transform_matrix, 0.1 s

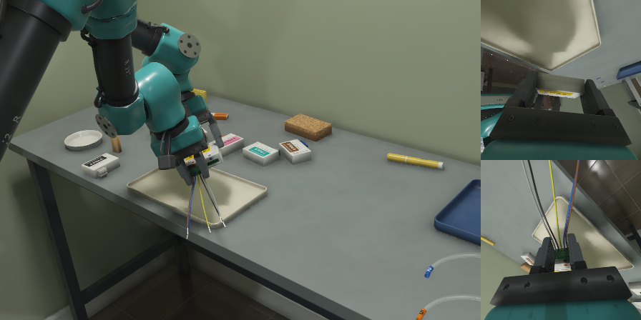R 596 -120 884, 24 -21 -95, -65 69 -31, 25. L 662 -78 893, -16 -52 -84, 65 -69 31, 74. Camera -93 -788 1405, 69 56 -46, 59 -80 -8
right matrix: -0.722 -0.650 0.236 0.596 -0.691 0.692 -0.209 -0.120 -0.027 -0.314 -0.949 0.884; gripper: 0.025
left matrix: 0.742 0.651 -0.160 0.662 0.496 -0.694 -0.522 -0.078 -0.451 0.308 -0.838 0.893; gripper: 0.074

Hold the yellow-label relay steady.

right matrix: -0.722 -0.649 0.240 0.595 -0.691 0.694 -0.202 -0.118 -0.036 -0.312 -0.949 0.883; gripper: 0.000
left matrix: 0.741 0.652 -0.161 0.661 0.495 -0.693 -0.524 -0.079 -0.453 0.309 -0.836 0.893; gripper: 0.064
